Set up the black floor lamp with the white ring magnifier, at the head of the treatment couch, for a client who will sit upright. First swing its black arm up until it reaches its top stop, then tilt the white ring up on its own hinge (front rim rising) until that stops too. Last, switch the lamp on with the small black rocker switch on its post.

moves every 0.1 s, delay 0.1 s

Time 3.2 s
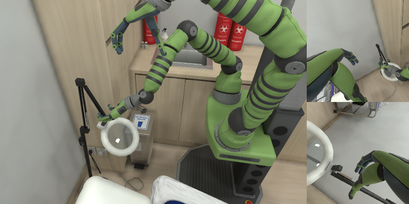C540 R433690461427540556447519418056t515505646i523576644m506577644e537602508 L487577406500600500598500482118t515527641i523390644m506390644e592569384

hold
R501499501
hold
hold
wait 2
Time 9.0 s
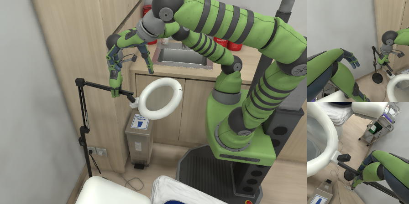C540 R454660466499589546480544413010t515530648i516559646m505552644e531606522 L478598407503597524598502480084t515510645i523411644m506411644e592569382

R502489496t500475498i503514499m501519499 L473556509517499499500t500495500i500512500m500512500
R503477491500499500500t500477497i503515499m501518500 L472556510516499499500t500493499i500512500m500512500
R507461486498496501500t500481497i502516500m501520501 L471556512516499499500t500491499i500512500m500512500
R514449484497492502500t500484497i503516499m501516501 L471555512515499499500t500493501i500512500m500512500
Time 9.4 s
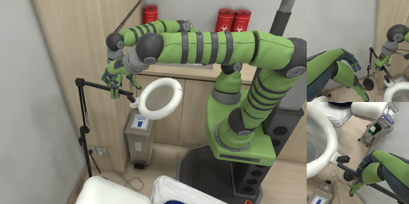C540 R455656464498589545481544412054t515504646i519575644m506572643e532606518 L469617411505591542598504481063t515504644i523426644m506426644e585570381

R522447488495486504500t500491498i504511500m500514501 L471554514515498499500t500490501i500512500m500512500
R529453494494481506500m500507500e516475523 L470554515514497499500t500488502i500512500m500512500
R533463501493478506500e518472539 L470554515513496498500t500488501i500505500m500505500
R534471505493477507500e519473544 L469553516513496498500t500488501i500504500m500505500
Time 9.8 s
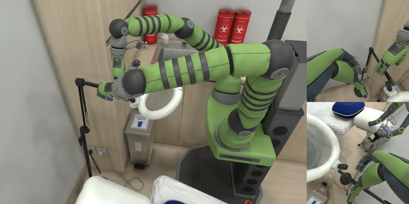C540 R461640460487591539494538408080t514493644i523589644m506588644e537599523 L459635416505582557598505483036t515493646i523441644m506441644e571572381

R534477507494477506500 L469553517512496498500t500488501m500502500
R534481508494477507500 L469554517512496499500t500488500
R534484509495477507500 L469553517512496499500t500497500i500503499m500502499
R534487510496477507500 L469553518512496499500t500489500i499509497m500505498
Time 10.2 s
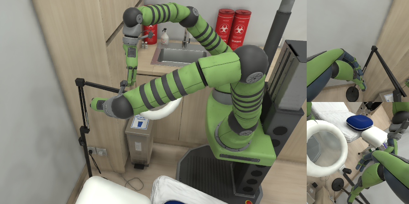C540 R471633461471592527516532407080t514493644i523589644m506588644e545591538 L448652422505573568599504488020t515478647i523444644m506444644e555577381

R534489510497477507500 L469552518512495499500t500497500i499500500m501500500
R534490510497477508500 L469553518511495499500t500492500i499502499m500501500
R533491510497477508500 L469552518511494499500t500501499i501495501m500497501
R533493510498477508500 L468552518511494498500i501497501
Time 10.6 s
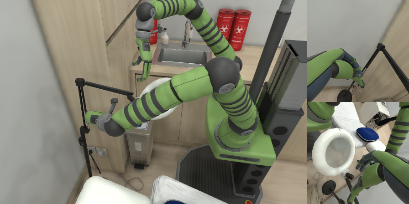C540 R481629463457589514537531413080t514493644i523589644m506588644e552586549 L437670428503563578600504494011t515472647i522447643m506445643e538587380

R533495510499477508500 L468552518511493498500
R533496510499477509500 L468553518511493498500
R532497511499477509500 L469553517510493499500
R532498510499477510500 L469553517510493499500
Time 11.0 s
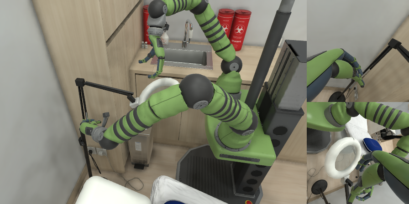C540 R491627465446584499556535425080t514493644i523589644m506588644e560583559 L425687434499553585600501501014t515473646i523444644m506444644e523602378

R532499510500478510500 L468553517510492499500
R532500510501478510500e521498525 L469553517511492498500
R532501510501478510500 L469553516511491498500
R532502510501478511500 L469553516511491498500
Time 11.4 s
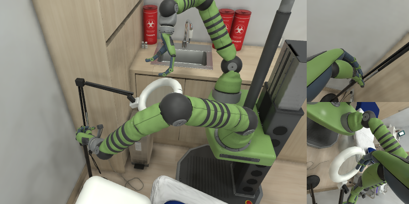C540 R501627467438577484569543441080t514493644i523589644m506588644e568581568 L414705440492542590600498509014t515472646i523444644m506444644e510620379

R532503509502478511500 L469554515510490498500
R532504508502478512500 L470555514510490498500
R531506508503479512500 L470555512510489498500
R531507508503479513500 L470556512511489498500
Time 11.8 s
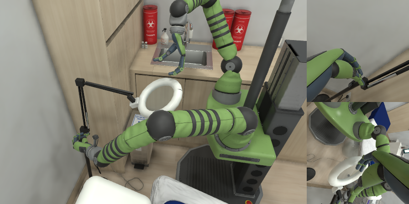C540 R511628469435569469575553460080t514493644i523589644m506588644e577581575 L403722445484531594598494519014t515472646i523444644m506444644e501641381

R531508507503479513500 L471556511511488499500
R531510506503479513500 L473557510512488498500
R530512505504480514500 L474558509512487499500
R529514504504481514500 L476558508512486498500
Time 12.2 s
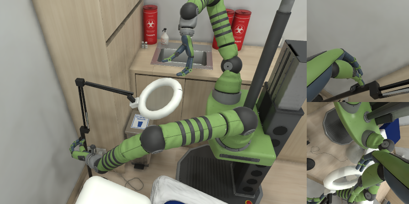C540 R520630471434560455573566480080t514493644i523589644m506588644e583582582 L393741449473520594595488530014t515472646i523444644m506444644e497666387

R527516502504481515500 L480558510512485499500
R523519499504482514500 L484554513512485499500
R515519495503486512500 L491541516510488499500
R506517492503491509500 L497524518
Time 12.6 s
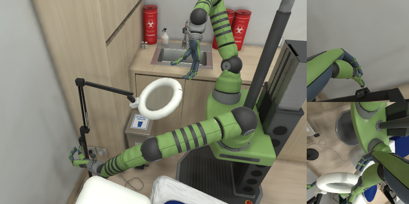C540 R529636470435551444563578498080t514493644i523589644m506588644e584585587 L385760452459507591589482542014t515472646i523444644m506444644e498690396

R501512491502495505500 L500509515503496500500
R499508493501497503500 L502503512
hold
hold
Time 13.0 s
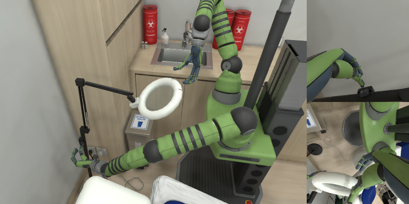C540 R529640467436548441557582504080t514493644i523589644m506588644e583584585 L385764456454504589587479546014t515472646i523444644m506444644e499694400

hold
hold
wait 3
R501500500 L501497500
hold
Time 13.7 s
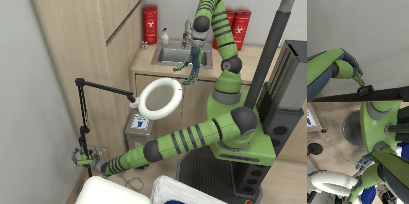C540 R529640467436548440557582504080t514493644i523589644m506588644e583584585 L385764457454504589587480546014t515472646i523444644m506444644e499694400

hold
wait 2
Lt505499500i501494502m500499501
Lt534484496i503469504m500483507
Lt557458481i504429494m500450510
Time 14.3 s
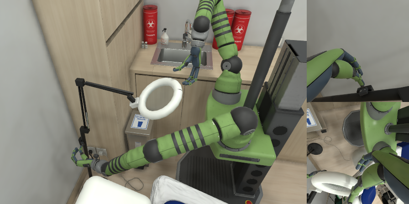C540 R529640467436548440557582504080t514493644i523589644m506588644e583584585 L385764457454504589587480546015t519472646i524440645m506443644e498694399

Lt555436461i504413476m499410493
Lt521428447i500429466m498410475
Lt497448457i499466476
Lt484471477i499487487
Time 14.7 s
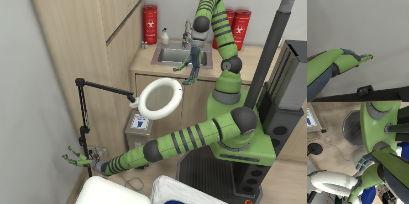C540 R529640467436548440557582504080t514493644i523589644m506588644e583584585 L385764457454504589587480546038t580398600i527346621m505345636e498694399

Lt490492495i498501501m499496497
Lt496508507i492526521m499529517
Lt492526515i487572535m499590518
Lt480544513i491600526m502624474
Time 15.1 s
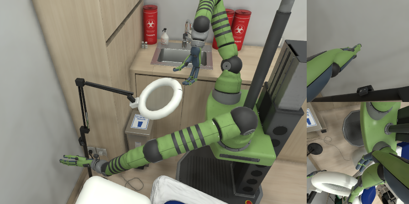C540 R529640467436548440557582504080t514493644i523589644m506588644e583584585 L385764457454504589587479546018t566386592i522356629m504352639e498694399

Lt463555501i496582509m503596438
Lt466544493i500541498m504542439
Lt477529494i500513497
Lt492510495i500505498
